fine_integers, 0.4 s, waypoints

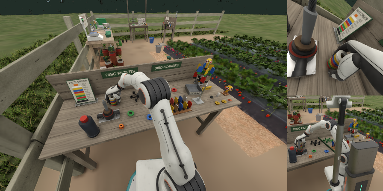R 651 389 21, -2 4 -100, 29 96 3, 56, tips 22 29 176, 34 107 178, 9 106 178, -14 60 82, -31 58 74. Base. Camera 25 153 671, 73 -4 -68, -6 -100 0
65088,38944,2112,-4498,-30788,-509,5576,2209,2920,17565,3420,10672,17792,883,10580,17762,-1414,6022,8186,-3079,5785,7424,0,0,0

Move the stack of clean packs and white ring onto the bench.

65074,38934,1901,-4485,-30793,-547,6901,2103,1915,17666,3379,10773,17776,883,10913,17767,-1404,5752,9208,-3055,5617,8218,-10,-12,-2
